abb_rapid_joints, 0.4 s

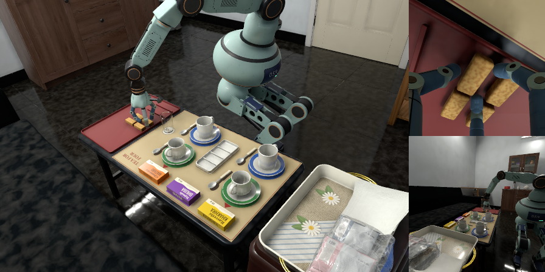R joints 112 76 71 21 39 -38, -280 -551 455, -1 -1 -100, -1 -100 1, 47, tips 0 -32 146, 28 16 147, -27 16 146. Torso joints 23. Base. Camera 741 -1175 1240, -57 55 -62, 74 67 -8
MoveAbsJ [111.6,76.1,71.2,20.5,39.3,-37.9], vmax, fine, tool0;
g_MoveTo 47.4;
Set_thumb [0.0,-31.6,146.4];
Set_index [27.7,15.8,146.6];
Set_middle [-27.5,15.7,146.2];
Set_torso [23.2];
Set_base [0.0,0.0,0.0];

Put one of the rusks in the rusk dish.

MoveAbsJ [111.6,76.1,71.3,20.6,39.2,-37.9], vmax, fine, tool0;
g_MoveTo 24.7;
Set_thumb [0.0,-19.6,146.4];
Set_index [17.7,9.8,146.6];
Set_middle [-17.5,10.7,146.2];
Set_base [0.1,0.0,0.0];
